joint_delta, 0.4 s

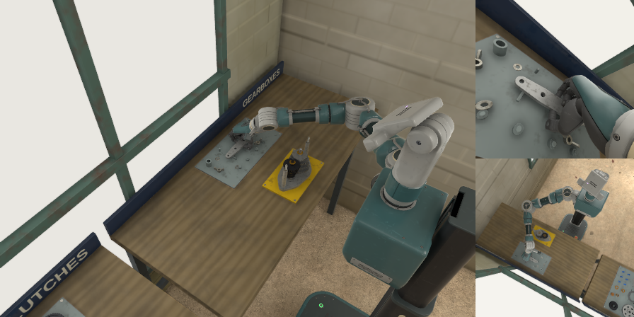R joints 70 52 -82 84 51 -51 45, 666 -259 7, 3 0 -100, 100 -3 3, 15, tips 17 25 107, 17 67 108, 6 44 68, -10 40 59, -21 39 54. Torso joints 647. Base. Camera 64 644 1091, 39 -56 -73, -82 -57 0

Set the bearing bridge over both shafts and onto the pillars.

R518535513565508458510485t500507498i501491497m500500496r499501497l500501497 B500500500
